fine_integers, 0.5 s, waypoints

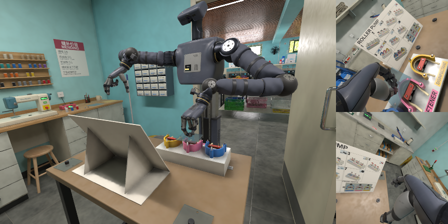R 537 -217 334, 1 0 -100, 93 -37 1, 88, tips 15 -5 124, 24 98 126, 6 98 125, -10 40 66, -22 39 59. L 453 191 149, 0 1 -100, -94 35 0, 9, tips 15 -35 125, 24 -58 125, 6 -59 125, -10 -42 56, -22 -42 51. Base. Camera 994 553 415, -72 -65 -25, -65 75 -7
53712,-21665,33443,25961,17599,57,8767,1496,-461,12430,2363,9812,12566,607,9801,12544,-991,4035,6563,-2159,3886,5942,45265,19122,14903,-17871,25778,69,907,1486,-3451,12457,2403,-5844,12528,558,-5872,12530,-1000,-4200,5619,-2173,-4171,5129,0,0,0

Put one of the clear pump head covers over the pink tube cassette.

53780,-21642,33377,25962,17596,57,8711,1513,-307,12436,2347,9639,12569,601,9746,12540,-993,4039,6580,-2106,3918,5954,42626,17889,14303,-17927,25838,130,0,1682,-4945,12012,2244,-5071,12258,544,-5143,12229,-1049,-4154,5666,-2112,-4085,5193,1,0,-11
